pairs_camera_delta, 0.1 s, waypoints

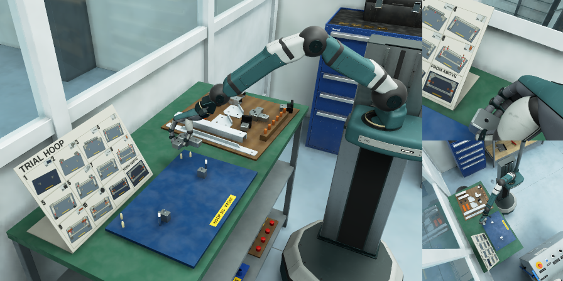R -120 2 1464, -22 95 22, -87 -30 40, 27, tips 16 26 124, 22 67 125, 4 68 125. Base. Camera 1746, 1 -83 -55

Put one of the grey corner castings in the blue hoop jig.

position x=+0 y=+25 z=+16 rotation rx=+0.1 ry=+0.1 rz=+0.1 grip=-15 thumb thumb_x=+4 thumb_y=+31 thumb_z=-11 index index_x=-1 index_y=-18 index_z=-5 middle middle_x=+0 middle_y=-12 middle_z=-5 | base forward=+0 left=+0 turn_left=+0.1
